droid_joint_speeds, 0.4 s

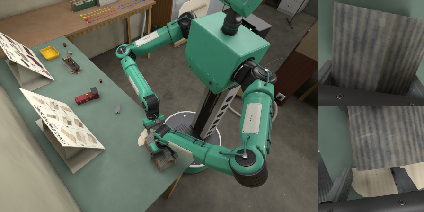R joints 63 22 -92 107 -120 60 0, 461 77 31, 6 44 -90, 100 -5 4, 62. L joints 93 38 -124 111 79 -59 -17, 499 180 29, 1 0 -100, 100 -5 1, 91. Torso joints 686. Base. Camera 767 484 978, -36 -48 -80, -85 53 7

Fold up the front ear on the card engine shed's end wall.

[-0.06, -0.07, -0.08, 0.04, -0.18, 0.02, 0.17, 0.44, 0.00, 0.00, 0.00, 0.00, 0.00, 0.00, 0.00, 0.26, 0.000, 0.000, 0.000, 0.000]
